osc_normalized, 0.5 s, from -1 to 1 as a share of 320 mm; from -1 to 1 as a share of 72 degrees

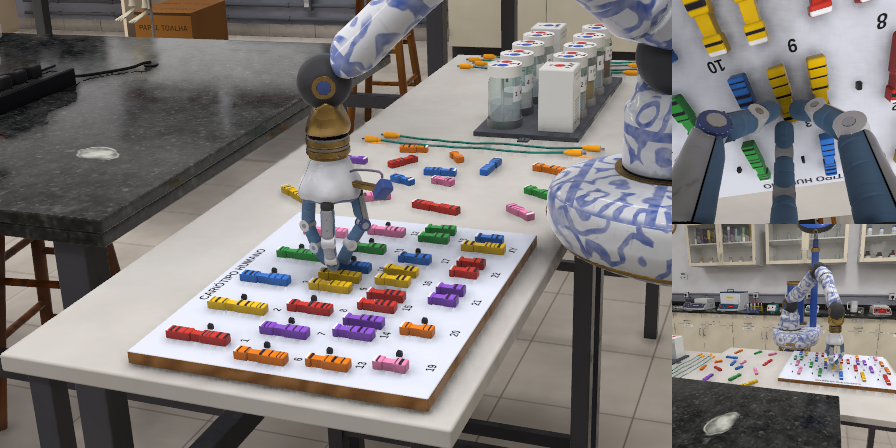R 474 305 906, 1 0 -100, 70 72 0, 11, tips 0 -13 147, 12 7 147, -11 7 147. Base. Camera -128 1631 1506, 38 -85 -35, -92 -39 -5

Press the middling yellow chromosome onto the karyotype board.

[-0.001, 0.007, -0.034, -0.001, -0.001, 0.175, 0.96, 0.000, 0.000, 0.004, 0.004, 0.003, 0.005, -0.002, 0.003, 0.006, 0.000, 0.000, 0.000]
